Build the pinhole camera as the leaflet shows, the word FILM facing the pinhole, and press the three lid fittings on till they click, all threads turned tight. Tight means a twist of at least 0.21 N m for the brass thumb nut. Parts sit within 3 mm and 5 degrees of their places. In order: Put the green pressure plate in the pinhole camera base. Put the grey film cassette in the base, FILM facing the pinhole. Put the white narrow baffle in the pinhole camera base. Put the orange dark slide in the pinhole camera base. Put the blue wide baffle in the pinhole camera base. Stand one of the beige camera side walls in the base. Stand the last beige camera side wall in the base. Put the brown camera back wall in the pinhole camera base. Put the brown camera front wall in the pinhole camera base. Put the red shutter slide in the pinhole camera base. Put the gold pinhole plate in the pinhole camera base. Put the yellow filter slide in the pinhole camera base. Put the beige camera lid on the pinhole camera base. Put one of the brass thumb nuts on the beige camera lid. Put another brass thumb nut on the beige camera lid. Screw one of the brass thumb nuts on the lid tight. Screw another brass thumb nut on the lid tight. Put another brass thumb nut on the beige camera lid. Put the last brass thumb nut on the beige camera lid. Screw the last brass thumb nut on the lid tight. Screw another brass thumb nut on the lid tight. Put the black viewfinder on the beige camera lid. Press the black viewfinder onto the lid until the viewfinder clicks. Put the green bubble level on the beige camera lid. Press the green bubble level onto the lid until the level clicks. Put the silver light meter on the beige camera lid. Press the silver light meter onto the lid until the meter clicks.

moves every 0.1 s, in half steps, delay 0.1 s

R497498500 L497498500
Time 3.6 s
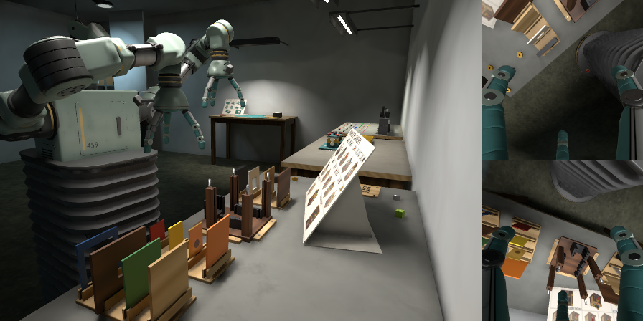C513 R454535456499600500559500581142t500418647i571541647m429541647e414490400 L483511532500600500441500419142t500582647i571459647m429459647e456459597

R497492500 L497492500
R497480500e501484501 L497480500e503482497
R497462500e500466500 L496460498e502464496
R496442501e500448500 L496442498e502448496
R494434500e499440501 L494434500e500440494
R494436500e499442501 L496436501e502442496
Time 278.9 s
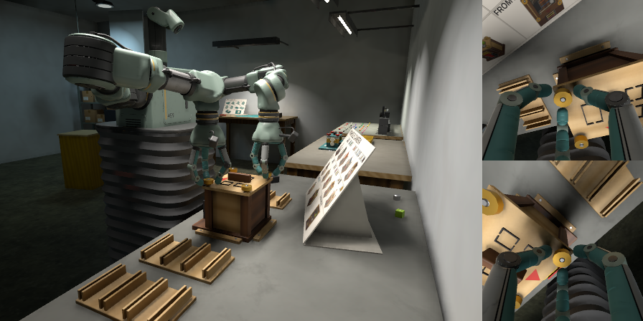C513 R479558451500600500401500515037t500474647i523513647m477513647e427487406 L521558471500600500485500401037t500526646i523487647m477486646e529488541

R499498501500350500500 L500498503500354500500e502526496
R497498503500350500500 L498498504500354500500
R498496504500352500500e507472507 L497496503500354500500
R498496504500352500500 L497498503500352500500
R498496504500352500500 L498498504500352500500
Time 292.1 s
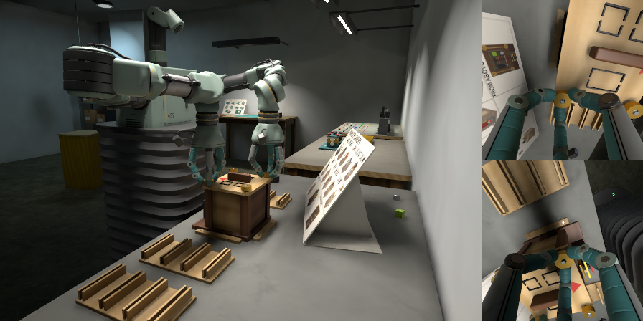C513 R479559451500600500481500598019t500485644i516506645m485514646e427492405 L521559471500600500403500476019t500517646i514489646m486487646e528485540

hold
Rt501522487i460496474m527468472 L497496506i471526473m533520474
R500496503500504500500
R500496503500516500500
R500496503500526500500t501522487i460497474
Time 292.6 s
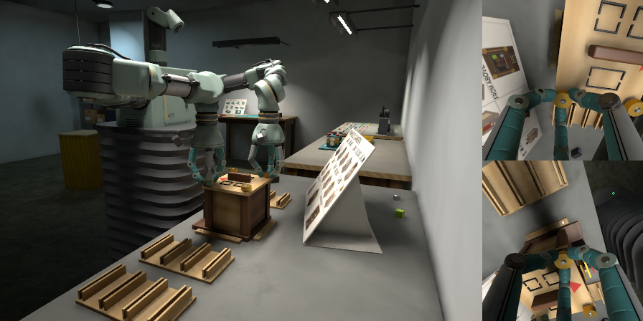C513 R478559451500600500482500598019t500485644i516507645m484513646e427492405 L521559471500600500402500480019t500517646i513489646m486488646e528484540

R500494503499526499500
Li472527473m532520475
Rt501521488i460498474m527468472
hold
Rt501521488m527467471
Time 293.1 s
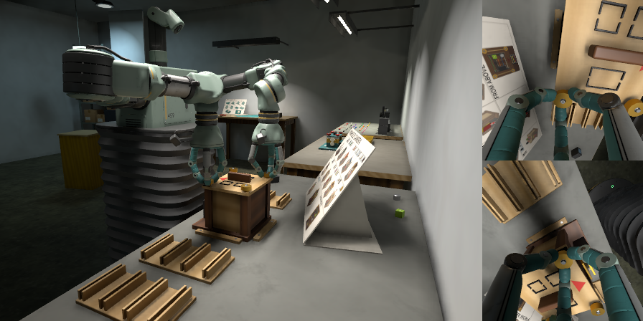C513 R478559451500600500494500600019t500485644i516507645m484513646e427493405 L521559471500600500402500480019t500517646i513489646m486488646e528484540

Rt501516492i468495482m525476480 Lt500479489i478520482m523515484
Rt500505498i491499497m507492497 Lt500494497i493507496m508505496
Rt500499500i501501500m499500500 Lt500501500i501500500m499500500
Rt500498500i501502500m498501500 Lt500502500i502499500m499499500
Rt500497499i501502499m497501499 Lt500503500i503499500m498498500
Rt500496500i503504500m496501500 Lt500504500i503499500m497498500
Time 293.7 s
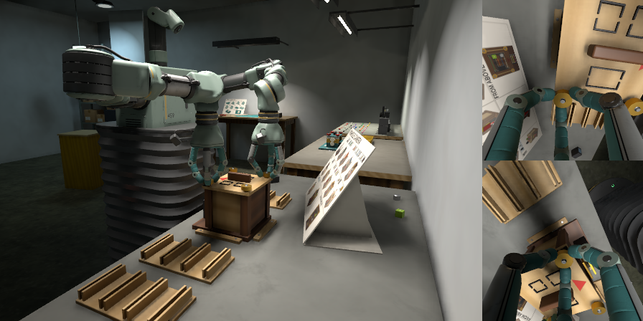C513 R479559451500600500495500600025t500482645i519507646m483515646e427493405 L521559471500600500402500481025t500520646i516487646m483487647e528484540

Rt500494501i504506500m494499500 Lt500506500i507499500m494498500
Rt500494502i504506501m496499501 Lm495499500
Ri502503500m497498500 Lm496500500
Rt500497501m499499500 Li502500500m498501500
hold
hold
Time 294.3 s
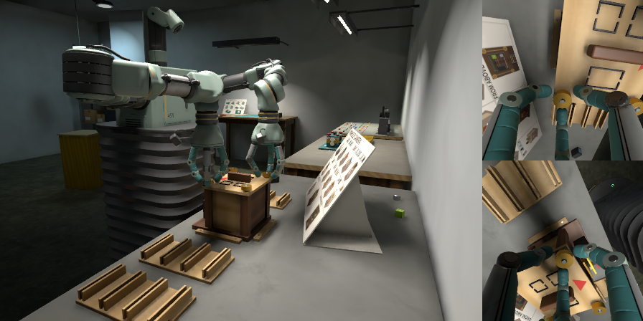C513 R479559451500600500495500600036t500474646i523513646m477514646e427493405 L521559471500600500402500481037t500526646i523486646m477486647e528484540

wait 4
R499494501 L498494504
R499478501 L498480504
R496462498 L500466508500502500500t500505500i505498500m496498500
R479448487 L505454528500506500500t500506500i505497500m495497500
R463446472500498500500 L511456558500510500500
R452456463 L521474598500516500500
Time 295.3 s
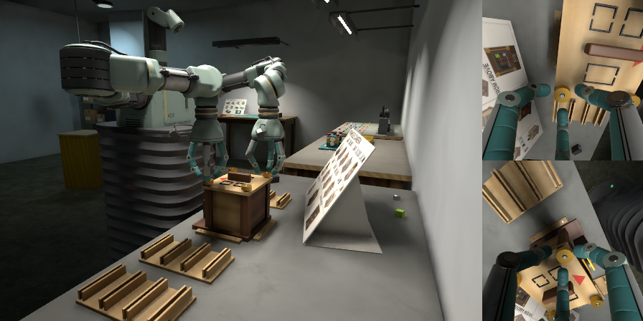C513 R478554450500600500495500600036t500474646i523513646m477514646e425490405 L521555472500600500402500482043t500530646i526485646m475485647e528482541

R457472466 L527494628500522500500t500501500e556492615
R472486479 L530510647500526500500
L530516652500528500500
L530520652500528500500
L529524651501528501500
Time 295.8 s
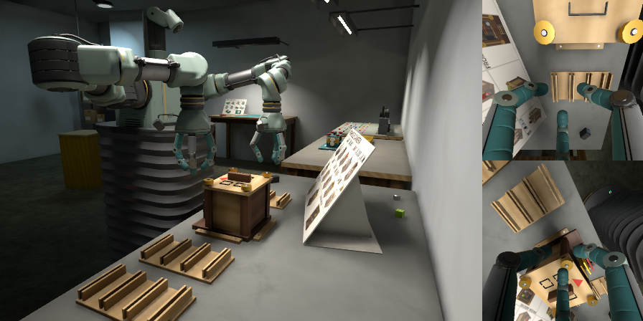C513 R471548444500600500494500600036t500474646i523513646m477514646e414488403 L526553497501600500400501497048t500532646i528484646m472484647e538478565

L528526649501528501500
R497498503 L526528651501526501500
L525530649500526500500
L525534649500528500500
L526538648500528500500
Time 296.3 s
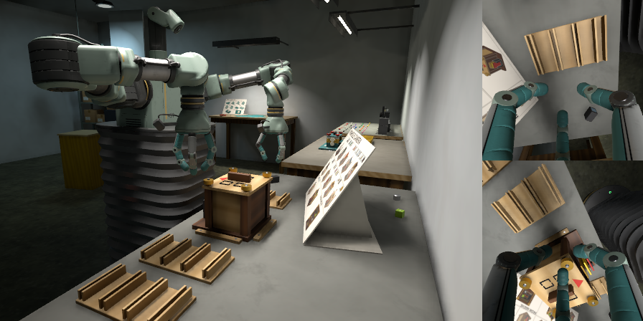C513 R471548444500600500494500600036t500474646i523513646m477514646e413488403 L533559529500600499402500517048t500532646i528484646m472484647e542480596

L528542647501530501500
L525548644503530500500
L522554638501532499500
L517564627501532499500
L515570607500532500500
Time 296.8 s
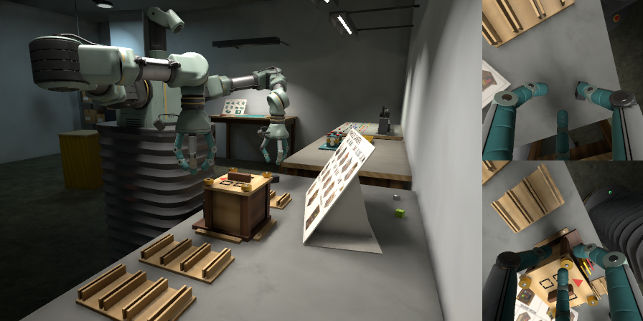C513 R471548444500600500494500600036t500474646i523513646m477514646e413488403 L538569559500600500408500539049t500532646i528484646m472484647e536485625

L509564574500528500500
L504550543500520500500
L501528516
L500512506501504499500
hold
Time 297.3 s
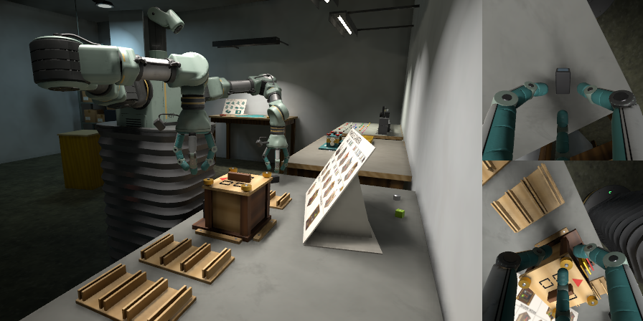C513 R471548444500600500494500600036t500474646i523513646m477514646e414488403 L541582575500600499416500555049t500532646i528484646m472484647e531492637

hold
L497496500500500500500
L497500500
L496512501
L493528501
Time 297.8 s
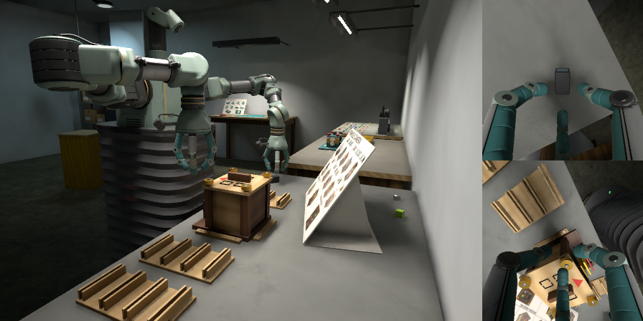C513 R471548444500600500494500600036t500474646i523513646m477514646e414488403 L541582575500600500417500555049t500532646i528484646m472484647e531492637

L493538501e506532495
L496538501e506536492
L497526500
hold
hold
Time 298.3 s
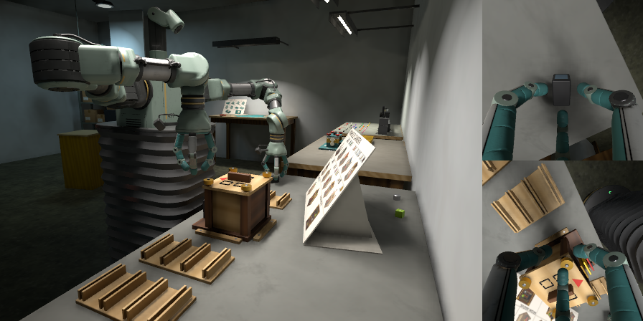C513 R471548444500600500494500600036t500474646i523513646m477514646e414488403 L540590575500600500417500555049t500532646i528484646m472484647e532497636

Lt500495500i496502500m505503500
Lt500489500i491505500
Lt500490500
Lt500495500i496503500m505503500
Lm502502500
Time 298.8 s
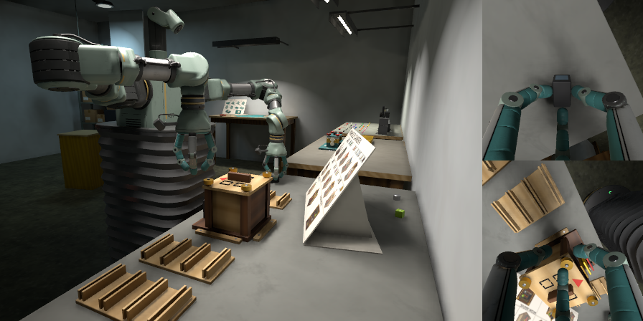C513 R471548444500600500494500600036t500474646i523513646m477514646e414488403 L540590575500600500417500555033t500523647i521488647m477486647e532497636

Lt500494497i492505496m509505496
Lt500485494i482511491m518510491
Lt500480490i476515485m524514485
Lt500484492i480512489m518510490
Lt500488495i485510492m512507494
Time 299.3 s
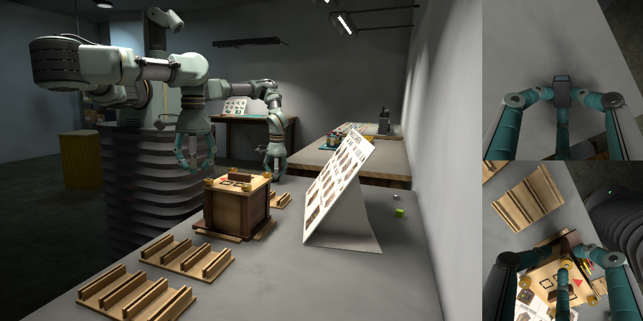C513 R471548444500600500494500600036t500474646i523513646m477514646e414488403 L540590575500600500417500555025t500520646i518489645m483490644e532497636

Lt500489495i486510493m511506495
hold
Li487510493
Lt500489495m511506495
Li488510493m510506495
Lt500490495
L497498500
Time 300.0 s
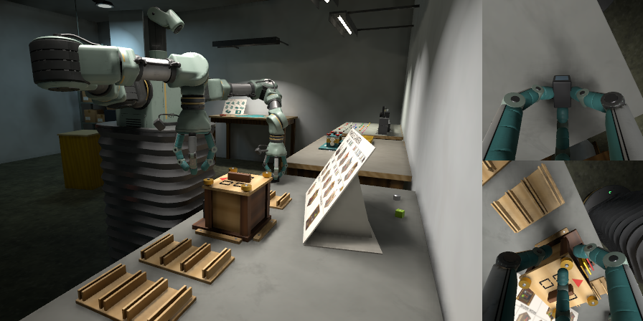C513 R471548444500600500494500600036t500474646i523513646m477514646e414488403 L540590575500600500417500555025t500520646i518489646m483490645e532497636

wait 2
L499482499t500487495i485511492m512507494
L496464493500498500500m513507493
L486446461500486500500t500487494
L471438425500472500500t500487494i486511492m512507494
L460434390500458500500t500488495i487511493m511506495
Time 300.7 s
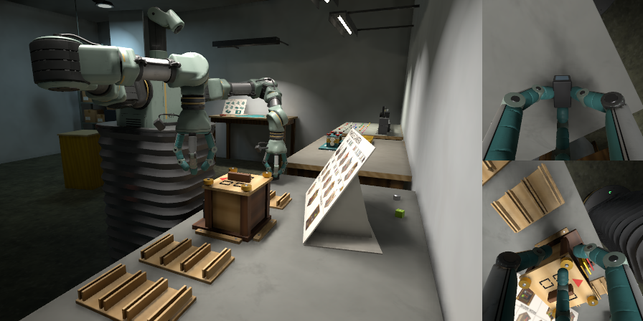C513 R471548444500600500494500600036t500474646i523513646m477514646e414488403 L539586573500600500416500554025t500521646i518489645m483490645e532495636

L452434372500448500500t500489495m510506495
L449434364500440500500t500488494i486511492m511507494
L448434362500434500500t500486494i484512491m513508493
L448434365500428500500t500485493i483513490m514509492
L446434367500422500500t500484492i481514488m516510491
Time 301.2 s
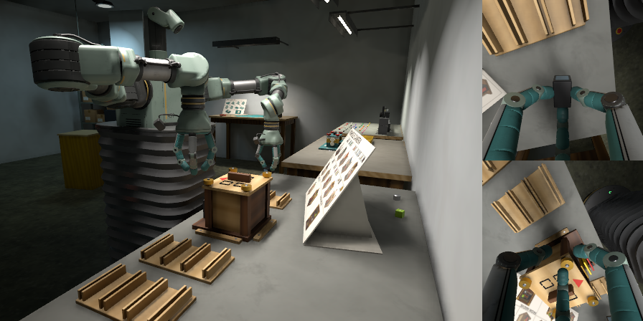C513 R471549444500600500494500600036t500474646i523513646m477514646e414488403 L531572547500600500402500519025t500521646i518489646m483490645e541491613

L446436367500418500500
L448436365500412500500i482514489m515509492
L447440364499408501500
L447444364497402500500t500483492i481514488m516510491
L445452362499398499500
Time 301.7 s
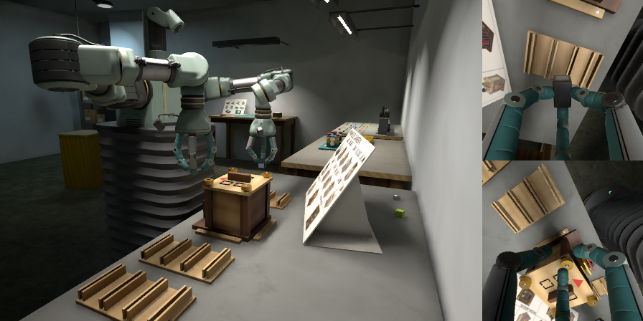C513 R471549444500600500494500600036t500474646i523513646m477514646e414488403 L520559518500600501409500460025t500520645i518489645m483490644e543488583

L444458361499396499500
L442466359500394500500
L444476361499394499500
L448488371499404499500
L454498387499416499500
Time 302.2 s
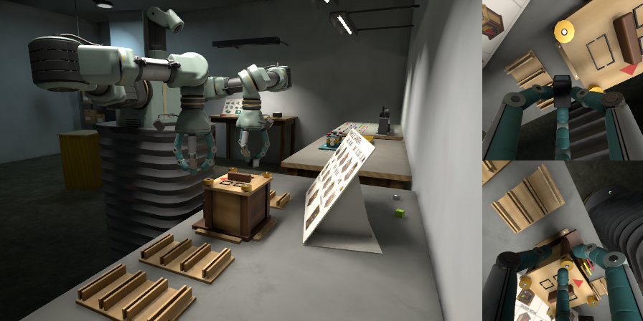C513 R471549444500600500494500600036t500474646i523513646m477514646e414488403 L508551487500600501462501408025t500520646i518489645m483491644e535488552

L466502417497438500500
L478502447497458500500t500484492i482515489m515509492
L490500474497478500500t500489495i488511493m509506496
hold
hold
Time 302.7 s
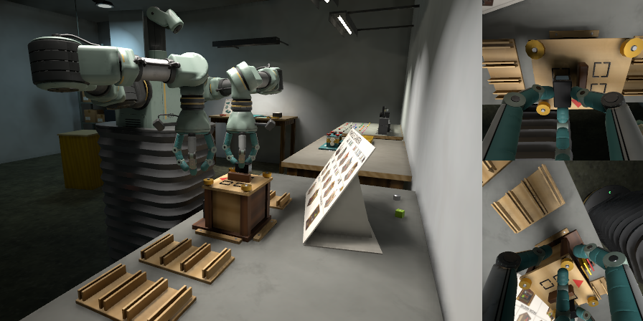C513 R471549444500600500494500600036t500474646i523513646m477514646e414488403 L501551469500600500505500400025t500521646i518489645m483490645e526490536

Li488512493
hold
hold
hold
hold
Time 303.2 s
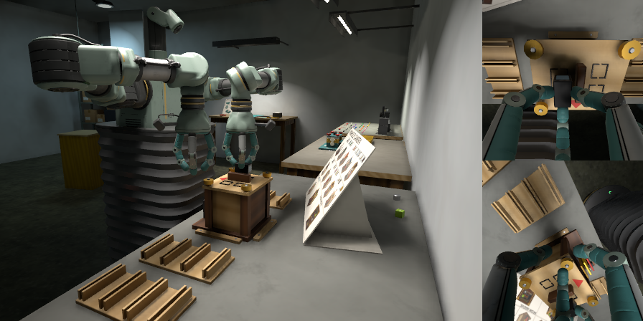C513 R471549444500600500494500600036t500474646i523513646m477514646e414488403 L501551469500600500506500400025t500521646i519490646m483491645e526491535

L498498507
hold
hold
hold
L503502506499500496500
L505508509499500493500
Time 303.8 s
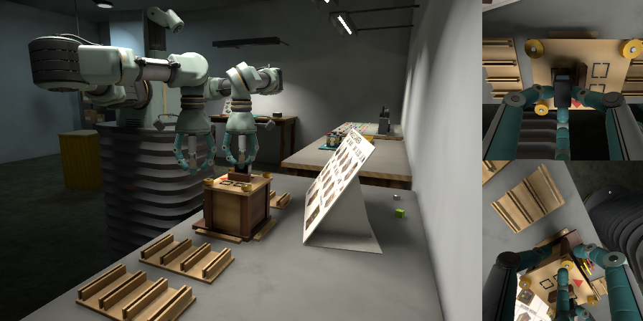C513 R471549444500600500494500600036t500474646i523513646m477514646e414488403 L501551470500600500506500400025t500521646i519490646m483491645e526491536

L505516509500500492500t501487495m509506496
L504518507
L501514504
Li488511493m508506496
Lt501488495i489510494m506505497
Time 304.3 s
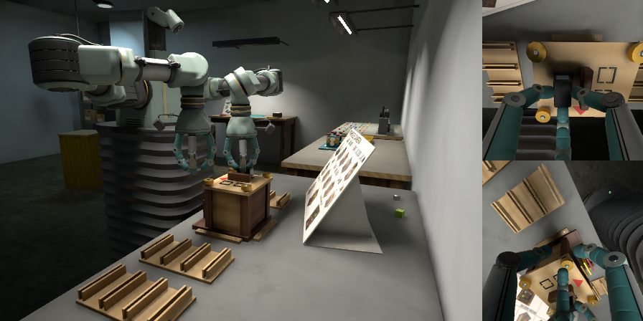C513 R471549444500600500494500600036t500474646i523513646m477514646e414488403 L502555470504600500506500400025t500521646i519490646m483491645e526492536

Lt501489495m505504497
Li490509495m504504498
Lt501490496i491509495m504503498
L497498506497500500500
L497500506496502501500
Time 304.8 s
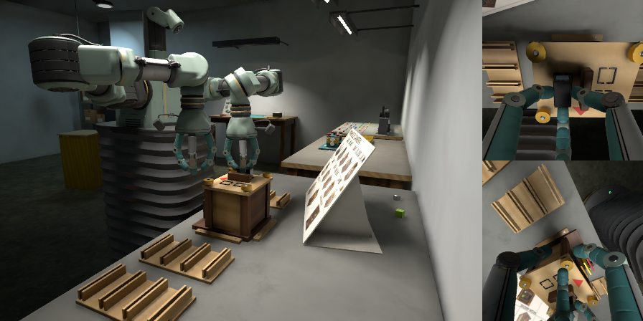C513 R471549444500600500494500600036t500474646i523513646m477514646e414488403 L502555470504600500506500400026t500521646i519490646m482490645e526492536

L497504506
L498506504
hold
hold
Lt501492497i492507496m503503499
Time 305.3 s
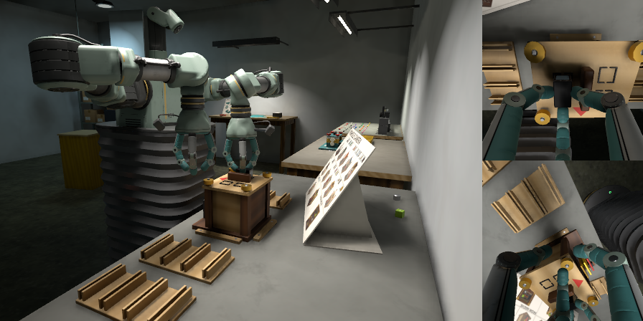C513 R471549444500600500494500600036t500474646i523513646m477514646e414488403 L502555470503600498505498400026t500521646i519490646m482490645e527493537

Lt500497499i497503499m501501500
Lt500501500i501500500m499500500
Lt500502500i502499500m498499500
Lt500503500i503498500m497498500
Lt500504500i504498500m496497500
Lt500506500i504497500m495497501
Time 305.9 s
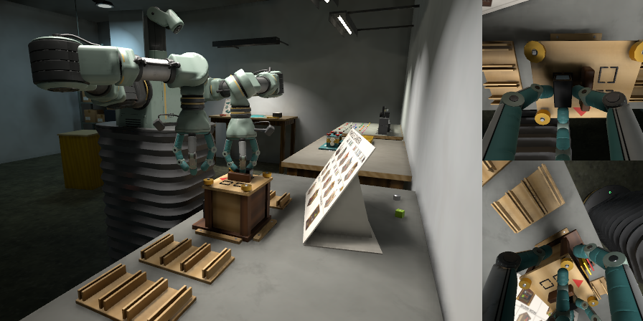C513 R471549444500600500494500600036t500474646i523513646m477514646e414488403 L502556471503600498505498400031t500524646i521488646m481490645e527493537

L499498501t500507500m496497501
Lt500507501m497498501
Lt500508502i501499501
L499494499t500508502
L499482499t500509502m499499500
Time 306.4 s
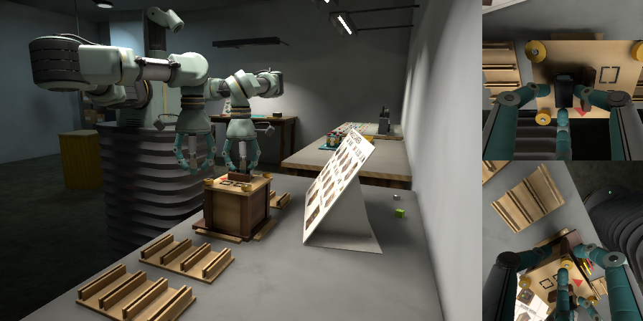C513 R471548444500600500494500600036t500474646i523513646m477514646e414488403 L502556471503600498506498400040t500526645i525485646m475486646e527493537

L499470499t500509502
L506466495500500503500t500509502
L510472493503500506500
L511484495504500507500t500499500
Lt500495499
